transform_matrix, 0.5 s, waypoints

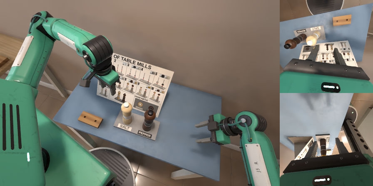R 482 -342 182, -22 45 -86, -90 -44 0, 60. L 377 79 294, 0 -2 -100, 7 100 -2, 50. Base. Camera 158 -213 806, 46 28 -84, 57 -82 4
right matrix: 0.380 -0.898 -0.222 0.482 -0.777 -0.440 0.451 -0.342 -0.502 0.001 -0.865 0.182; gripper: 0.060
left matrix: -0.998 0.066 -0.003 0.377 0.066 0.998 -0.016 0.079 0.002 -0.016 -1.000 0.294; gripper: 0.050
base: 0.000 0.000 0.000

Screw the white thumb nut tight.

right matrix: 0.380 -0.898 -0.222 0.482 -0.777 -0.440 0.450 -0.342 -0.502 0.002 -0.865 0.182; gripper: 0.059
left matrix: -0.998 0.065 -0.008 0.374 0.065 0.998 -0.005 0.092 0.008 -0.006 -1.000 0.302
